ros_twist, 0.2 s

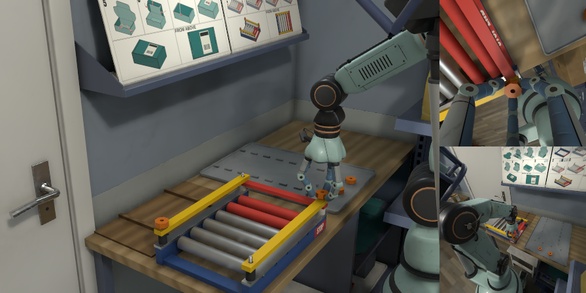R 209 -4 961, 0 1 -100, -93 -38 0, 32, tips 0 -24 146, 21 12 147, -20 12 146. Base. Camera -49 1118 1527, 40 -84 -37, -90 -43 -1

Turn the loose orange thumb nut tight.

twist: {linear: {x: 0.000, y: 0.000, z: 0.000}, angular: {x: -0.04, y: -0.02, z: 2.20}}
gripper: {position: 0.034}
thumb: {thumb_x: 0.000, thumb_y: -0.008, thumb_z: 0.000}
index: {index_x: 0.000, index_y: 0.000, index_z: 0.000}
middle: {middle_x: 0.000, middle_y: 0.000, middle_z: 0.000}
cmd_vel: {linear: {x: 0.000, y: 0.000}, angular: {z: 0.00}}
